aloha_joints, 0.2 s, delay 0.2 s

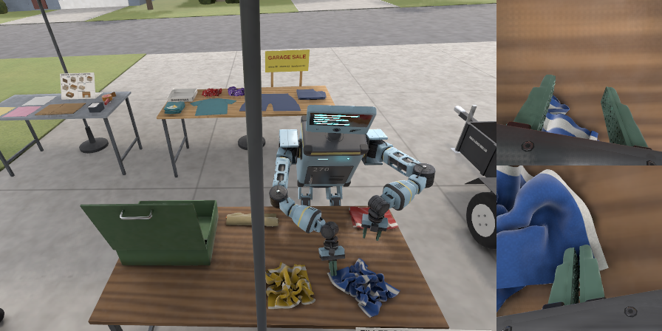R joints 98 15 -84 70 -131 64 -123, 679 -61 17, 50 9 -86, 9 -99 -4, 4. L joints 122 30 -100 93 -86 83 -133, 534 139 110, 0 1 -100, 27 96 1, 50. Torso joints 405. Base. Camera 1601 -368 1265, -83 -6 -56, -5 100 -5
[2.124, 0.522, -1.748, 1.621, -1.507, 1.441, -2.327, 0.46, 1.713, 0.268, -1.473, 1.227, -2.280, 1.117, -2.150, 0.04, 0.405, 0.000, 0.000, 0.000]

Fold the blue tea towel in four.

[2.125, 0.522, -1.748, 1.620, -1.506, 1.441, -2.327, 0.46, 1.689, 0.399, -1.488, 1.466, -2.318, 1.175, -2.050, 0.06, 0.405, 0.000, 0.000, 0.000]
